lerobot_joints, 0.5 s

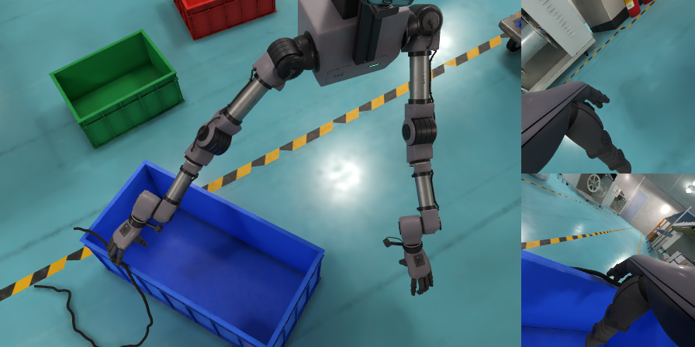R joints 8 52 23 41 -14 32, 246 -887 310, 10 -15 -98, 38 -91 18, 96, tips 15 -12 123, 26 105 124, 5 106 125, -16 106 122, -40 102 103. L joints 38 -11 26 156 29 -158, 619 25 221, 0 0 -100, -100 0 0, 96, tips 15 12 123, 26 -105 124, 5 -106 125, -16 -106 122, -40 -102 103. Torso joints 13. Base. Camera 1057 -559 1956, -50 11 -86, 30 95 -6
{"right_j1.pos": 7.6, "right_j2.pos": 52.1, "right_j3.pos": 23.0, "right_j4.pos": 41.3, "right_j5.pos": -13.6, "right_j6.pos": 31.7, "right_grip.pos": 100, "right_thumb_x.pos": 15.0, "right_thumb_y.pos": -12.1, "right_thumb_z.pos": 123.1, "right_index_x.pos": 25.9, "right_index_y.pos": 105.5, "right_index_z.pos": 124.4, "right_middle_x.pos": 5.0, "right_middle_y.pos": 106.4, "right_middle_z.pos": 125.3, "right_ring_x.pos": -16.1, "right_ring_y.pos": 106.3, "right_ring_z.pos": 121.7, "right_little_x.pos": -39.7, "right_little_y.pos": 102.0, "right_little_z.pos": 103.2, "left_j1.pos": 38.2, "left_j2.pos": -11.4, "left_j3.pos": 25.6, "left_j4.pos": 155.9, "left_j5.pos": 28.9, "left_j6.pos": -158.4, "left_grip.pos": 100, "left_thumb_x.pos": 15.0, "left_thumb_y.pos": 12.0, "left_thumb_z.pos": 123.1, "left_index_x.pos": 25.9, "left_index_y.pos": -105.4, "left_index_z.pos": 124.4, "left_middle_x.pos": 5.0, "left_middle_y.pos": -106.2, "left_middle_z.pos": 125.3, "left_ring_x.pos": -16.1, "left_ring_y.pos": -106.3, "left_ring_z.pos": 121.7, "left_little_x.pos": -39.7, "left_little_y.pos": -102.0, "left_little_z.pos": 103.2, "t1.pos": 12.6, "forward.pos": 0.0, "left.pos": 0.0, "turn_left.pos": 0.0}

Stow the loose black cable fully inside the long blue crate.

{"right_j1.pos": 9.2, "right_j2.pos": 51.7, "right_j3.pos": 21.1, "right_j4.pos": 42.8, "right_j5.pos": -13.1, "right_j6.pos": 28.8, "right_grip.pos": 100, "right_thumb_x.pos": 15.0, "right_thumb_y.pos": -12.0, "right_thumb_z.pos": 123.1, "right_index_x.pos": 25.9, "right_index_y.pos": 105.4, "right_index_z.pos": 124.4, "right_middle_x.pos": 5.0, "right_middle_y.pos": 106.3, "right_middle_z.pos": 125.3, "right_ring_x.pos": -16.1, "right_ring_y.pos": 106.2, "right_ring_z.pos": 121.8, "right_little_x.pos": -39.7, "right_little_y.pos": 102.0, "right_little_z.pos": 103.2, "left_j1.pos": 38.1, "left_j2.pos": -11.4, "left_j3.pos": 25.7, "left_j4.pos": 156.1, "left_j5.pos": 29.0, "left_j6.pos": -158.6, "left_grip.pos": 100, "left_thumb_x.pos": 15.0, "left_thumb_y.pos": 12.0, "left_thumb_z.pos": 123.1, "left_index_x.pos": 25.9, "left_index_y.pos": -105.4, "left_index_z.pos": 124.4, "left_middle_x.pos": 5.0, "left_middle_y.pos": -106.2, "left_middle_z.pos": 125.3, "left_ring_x.pos": -16.1, "left_ring_y.pos": -106.3, "left_ring_z.pos": 121.7, "left_little_x.pos": -39.7, "left_little_y.pos": -102.0, "left_little_z.pos": 103.2, "t1.pos": 12.6, "forward.pos": 0.1, "left.pos": -0.1, "turn_left.pos": 0.0}
